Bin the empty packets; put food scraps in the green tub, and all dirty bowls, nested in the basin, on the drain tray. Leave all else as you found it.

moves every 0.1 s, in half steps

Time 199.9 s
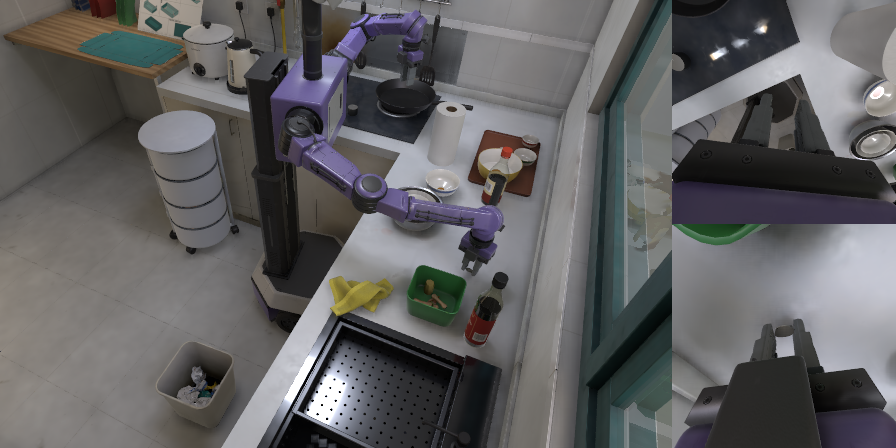C545 R607769474500600500424500565024e525706489 L570708655500600500550500414030e531683723

R499450498
R500472500
R500488500
hold
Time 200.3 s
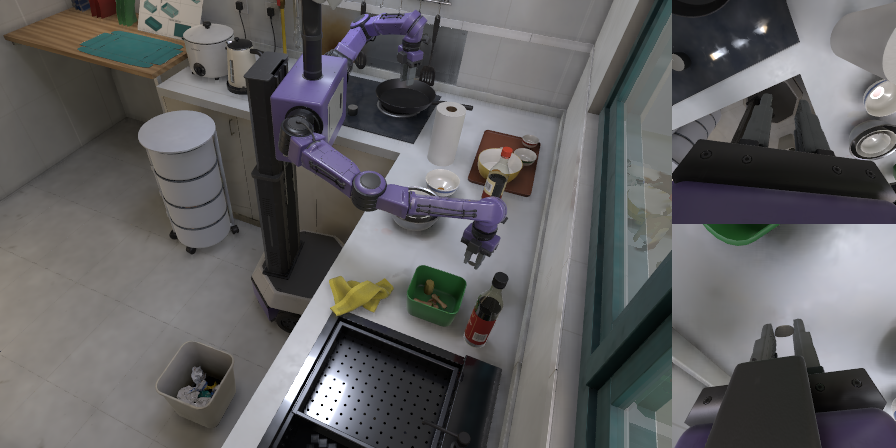C545 R607763474500600500424500565024e524703488 L570708655500600500550500414030e531683723

hold
R493480494502492499500
R485458484503482501500
R469430465503468501500
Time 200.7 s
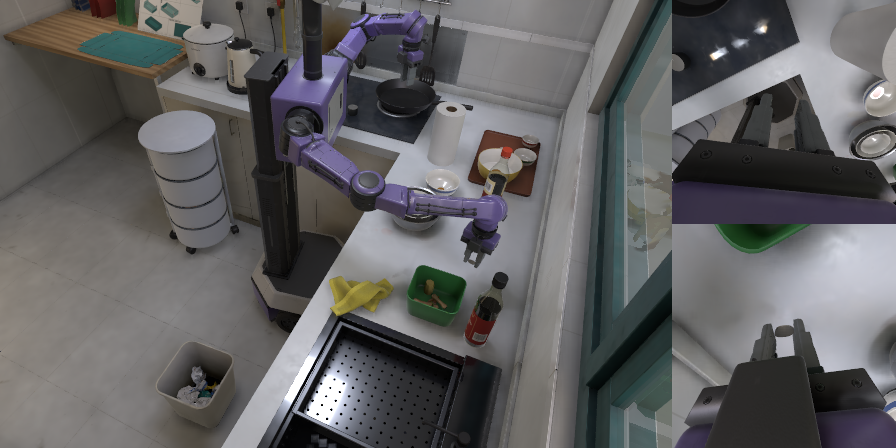C545 R605758472500600501420499560024e523702487 L570708655500600500550500414030e531683723

R455418451503456501500
R435420434502448499500
R422434424502446499500
R414456414500444500500
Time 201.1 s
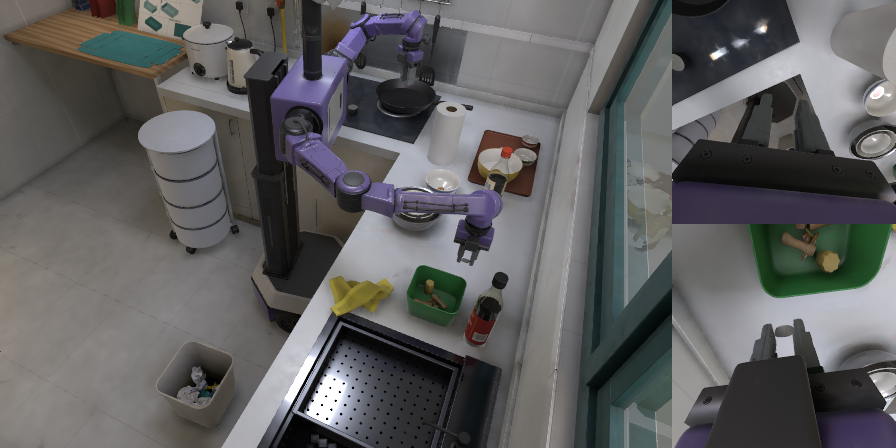C545 R593745460500600502405499531024e513694477 L570708655500600500550500414030e531683723

R415476411498444501500
R419496412498444501500e431496463
R426514418498448501500e441504472
R448542439498462501500e459520484
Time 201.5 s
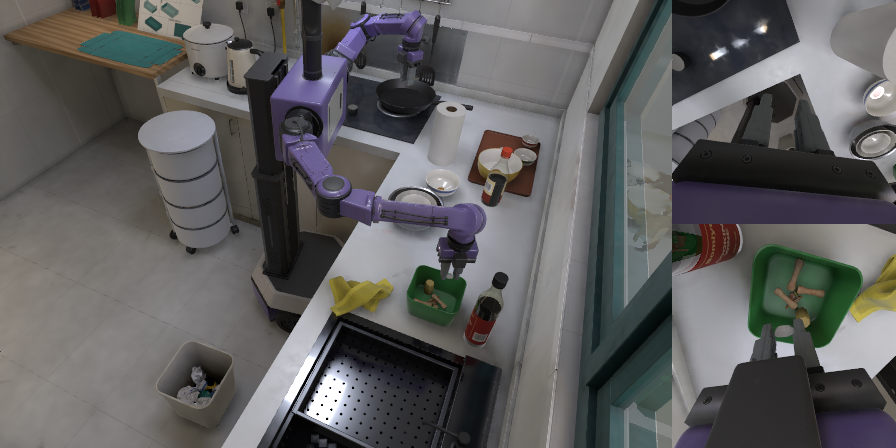C545 R580744446500600500400500501024e500693470 L570708655500600500550500414030e531683723

R471566464500478500500
R488584487500492500500
R497588497
R500580500
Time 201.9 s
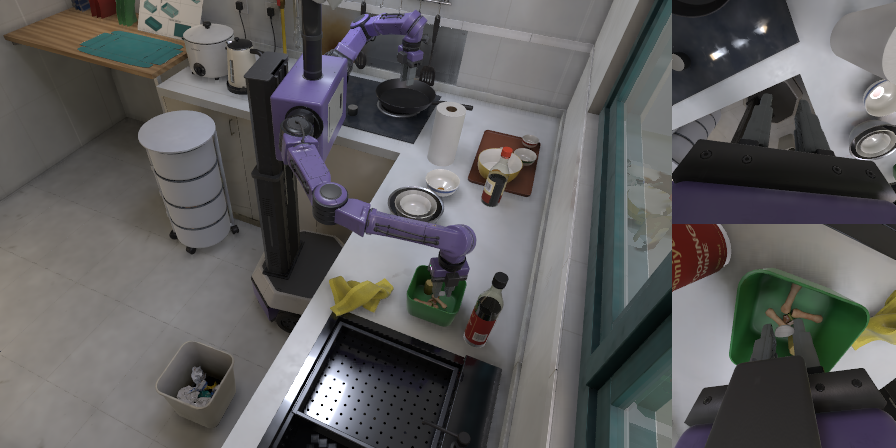C545 R577759441500600500400500491024e498698469 L570708655500600500550500414030e531683723

R500564500
R500538500
R498516501500500500515
hold
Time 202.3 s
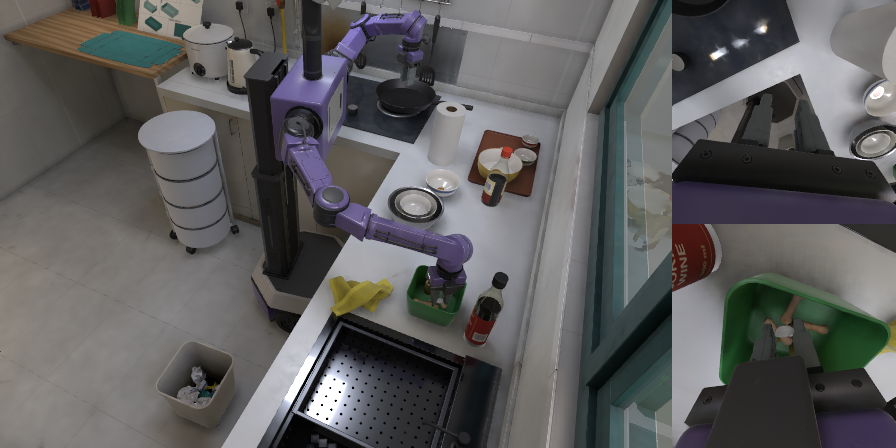C545 R577766441500600500400500491037e498701470 L570708655500600500550500414030e531683723

hold
hold
hold
hold
R500472500
